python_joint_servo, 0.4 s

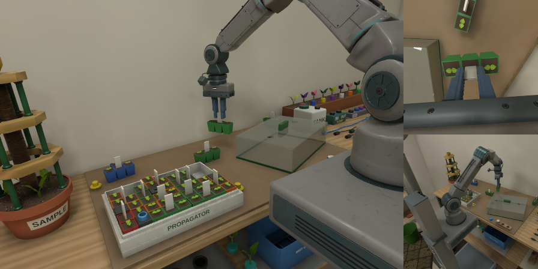R joints 17 47 29 86 -27 54 -95, 646 13 941, 1 -1 -100, 90 43 0, 19. Torso joints 558. Camera -148 527 1206, 83 -45 -34, -50 -86 -7
arm.servo_j([0.301, 0.823, 0.509, 1.495, -0.470, 0.941, -1.662])
arm.gripper.move(0.019)
torso.move(0.558)

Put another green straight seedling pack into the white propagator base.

arm.servo_j([0.185, 0.690, 0.502, 1.721, -0.438, 0.841, -1.310])
arm.gripper.move(0.017)
torso.move(0.557)
